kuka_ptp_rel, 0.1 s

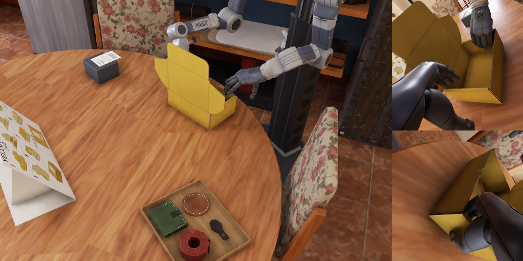R joints 14 19 -21 76 40 -86 -109, 471 -101 36, 32 -1 -95, -31 95 -11, 5, tips 15 36 123, 20 57 124, 5 55 125, -13 54 122, -27 55 110. L joints 24 -8 -6 117 41 -83 -57, 388 158 143, 15 -14 -98, -71 67 -21, 81, tips 15 0 125, 21 -96 126, 4 -96 125, -12 -97 121, -27 -93 108. Torso joints 659. Base. Camera 1182 1053 1038, -41 -61 -68, -84 54 2

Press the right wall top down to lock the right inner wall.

R: PTP_REL {A1 -0.04, A2 -1.22, A3 0.17, A4 1.35, A5 -0.82, A6 1.00, A7 1.90}
R: GRIP(0.0)
L: GRIP(83.0)
